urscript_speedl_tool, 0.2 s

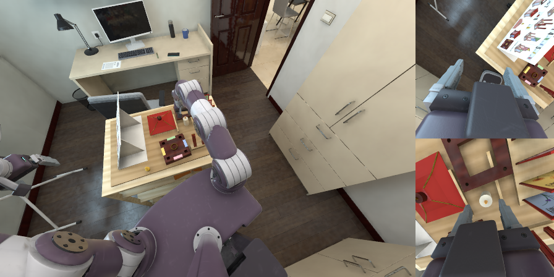R -170 773 650, -3 98 19, 99 -1 16, 62. L -591 480 137, -25 94 23, 68 0 74, 94. Base. Head -38 60. Camera 912, 0 87 50, 100 0 0

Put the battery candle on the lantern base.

speedl(in_tool([-0.030, 0.005, 0.141, 0.00, 0.00, 0.00]), a=5) # right
rq_move(87) # right
speedl(in_tool([0.000, 0.000, 0.000, 0.00, 0.00, 0.00]), a=5) # left
rq_move(0) # left
set_base([0.000, 0.000, 0.00])
set_head([0.00, 0.00])
